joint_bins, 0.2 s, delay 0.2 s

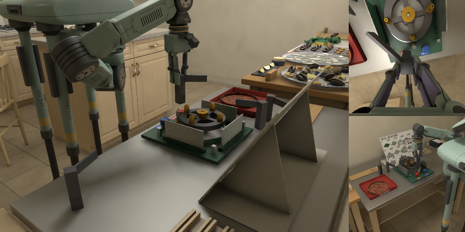R joints 55 110 -52 121 -52 109 90, 528 70 184, 0 1 -100, -19 -98 -1, 26. Torso joints 553. Base. Camera 1114 -643 445, -60 70 -40, 76 64 -2

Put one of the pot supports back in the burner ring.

156 125 121 131 121 123 80 32 127 128 128 128
